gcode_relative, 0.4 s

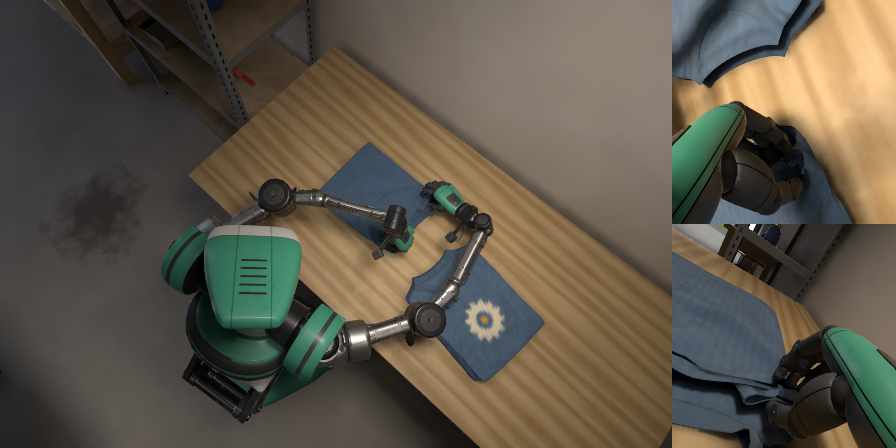R 690 -251 838, 7 47 -88, 36 81 46, 22, tips 15 28 124, 21 66 125, 4 65 125, -13 66 122, -28 68 109. L 492 -216 845, 7 45 -89, -9 89 44, 23, tips 15 -28 125, 21 -66 125, 4 -66 125, -12 -66 122, -28 -68 109. Base. Camera 113 -263 2077, 26 17 -95, 55 -84 0

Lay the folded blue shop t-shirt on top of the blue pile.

T1 G91 G1 X-2.6 Y-9.9 Z12.9 A-7.9 B1.2 C0.2 S33.5
T1 M100 (thumb) -0.1 -4.0 0.0
T1 M100 (index) 0.0 4.2 0.0
T1 M100 (middle) 0.0 4.3 0.0
T1 M100 (ring) 0.0 4.2 0.0
T1 M100 (little) 0.0 4.1 0.0
T2 G91 G1 X-1.2 Y-9.3 Z9.6 A-8.1 B1.4 C-0.1 S32.7
T2 M100 (thumb) -0.1 2.7 0.0
T2 M100 (index) 0.0 -2.9 0.0
T2 M100 (middle) 0.0 -2.9 0.0
T2 M100 (ring) -0.2 -2.9 0.0
T2 M100 (little) 0.0 -3.0 0.0
